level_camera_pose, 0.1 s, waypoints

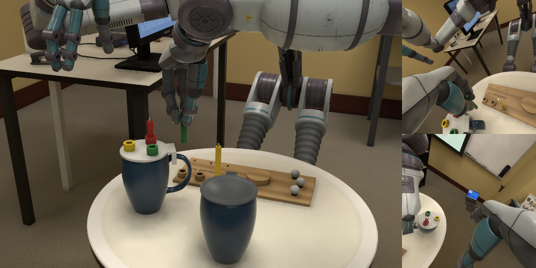R -219 195 845, 0 100 0, -38 0 -93, 119, tips 21 -13 152, 30 130 154, 6 130 155. L -30 299 789, 0 100 0, 49 -1 -87, 0, tips 21 -49 153, 34 -70 155, 9 -69 154. Camera 474, 0 40 92, 100 -1 0
R445549461500600500462500407119t500500500i500500500m500500500 L493575447500600500549499413000t500500500i500500500m500500500

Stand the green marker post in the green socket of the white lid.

L481562432501600499563499422000t501496499i500503499m500502499
